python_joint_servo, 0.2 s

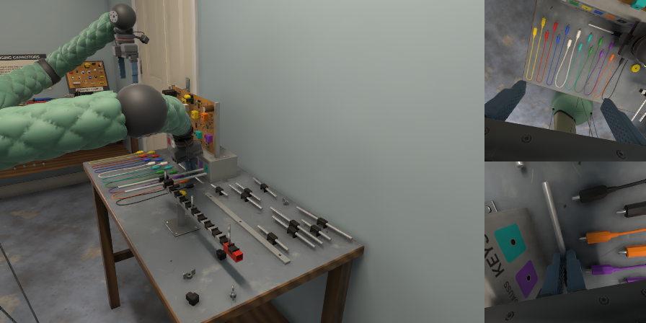R joints 99 -14 -111 75 -86 64 -25, 712 413 20, 19 8 -98, -90 -40 -20, 7. L joints 130 88 -97 123 109 -116 67, 491 535 368, 0 0 -100, 47 -88 0, 110. Torso joints 551. Camera 674 -834 577, 17 91 -38, 98 -17 3
right.servo_j([1.735, -0.247, -1.943, 1.301, -1.500, 1.125, -0.437])
right.gripper.move(0.007)
left.servo_j([2.261, 1.533, -1.696, 2.144, 1.910, -2.024, 1.171])
left.gripper.move(0.110)
torso.move(0.551)

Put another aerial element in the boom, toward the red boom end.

right.servo_j([1.737, -0.247, -1.941, 1.302, -1.499, 1.127, -0.436])
right.gripper.move(0.000)
